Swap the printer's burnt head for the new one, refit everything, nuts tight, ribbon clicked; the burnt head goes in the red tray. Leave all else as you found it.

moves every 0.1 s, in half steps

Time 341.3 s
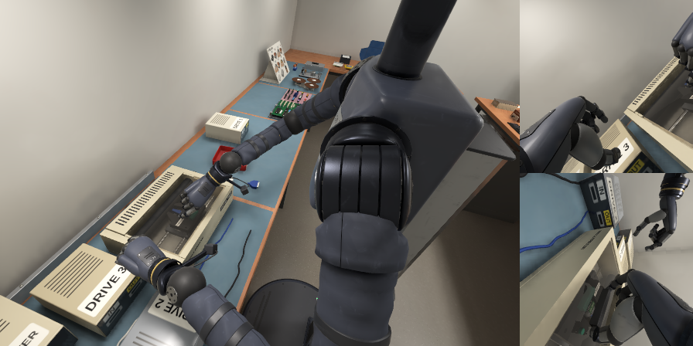C540 R454666391440577520469500405045t515506624i516587626m506545563r489543556l478542551e545611459 L438649332449582525565556449031t515485625i515421626m506457575r490460566l478461560e538618254

Rt500498500i500502500
Rt500497500i500503500
Rt500496500i500504500
Rt500492500i500508500m500499505r500500503l501498503
Rm500498507r500499504l500499503
Rm500498507r500498507l500499504
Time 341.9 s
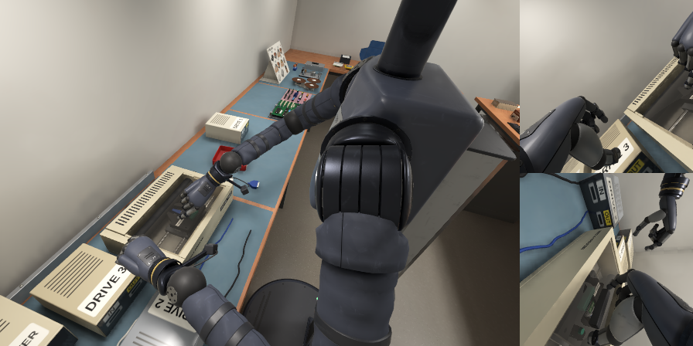C540 R454665391440577520468500405057t515498624i516596626m506544567r490542559l478541553e545611459 L438649332449582525565556449031t515485625i515421626m506457575r490460566l478461560e538618254

Rm500500506l500499502
Rm500500505r500500503l501498504
Rr500500502
Rr500500502l501499504
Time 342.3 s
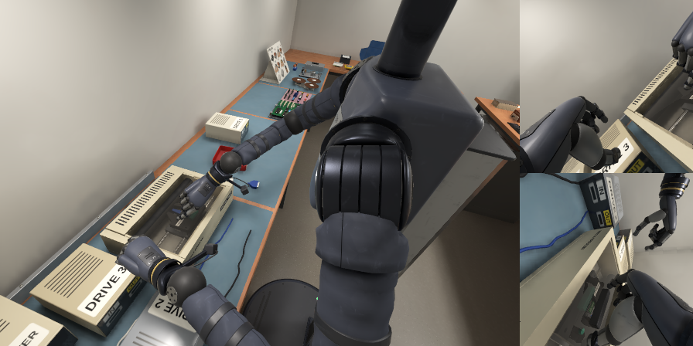C540 R455666391440577520468500405059t515496624i516597626m506543574r490541564l478539557e545611459 L438649332449582525565556449031t515485625i515421626m506457575r490460566l478461560e538618254

Rl501500502
Rr500500502
R500498500
R500488500
R500472500
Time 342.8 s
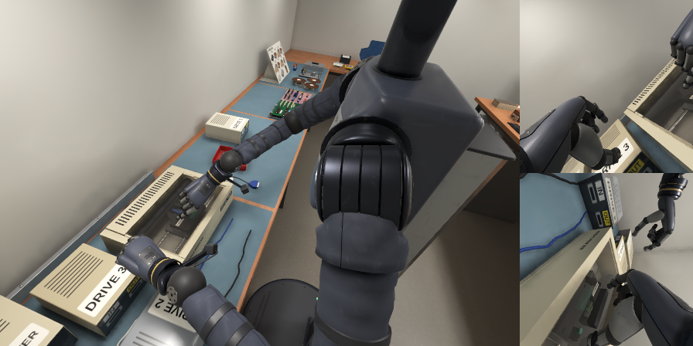C540 R455665391440577520468500405059t515496624i516597626m506543574r490541566l479539559e545611459 L438649332449582525565556449031t515485625i515421626m506457575r490460566l478461560e538618254

R500450500
R501430504r500499500
R508426520497502499500
R516434545494506500500
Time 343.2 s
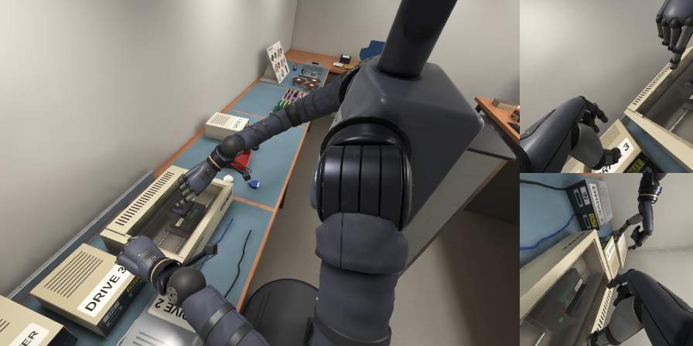C540 R455651393440577520468499405059t515496624i516597626m506543574r490540566l479539559e545606464 L438649332449582525565556449031t515485625i515421626m506457575r490460566l478461560e538618254

R528448577484514501500
R538462601475524501500
R544476614468536504500
R545488616461544508500
